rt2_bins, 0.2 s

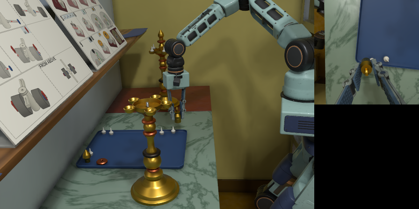R 504 -28 96, 2 0 -100, 82 57 2, 28. Base. Camera 110 1185 630, 34 -87 -36, -94 -34 -7

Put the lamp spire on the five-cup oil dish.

0 132 147 150 128 130 155 252 128 128 128
